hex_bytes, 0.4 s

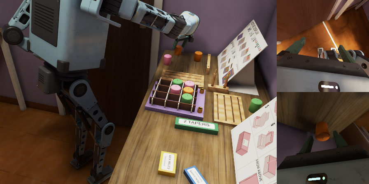R 284 590 1449, -18 92 34, -87 1 -50, 67. L -336 810 1375, 48 84 26, 57 -7 -82, 110. Base. Camera 1447, 2 55 83, 100 -3 0

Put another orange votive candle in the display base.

8087F980A800800800C23800800800800800800000800800800
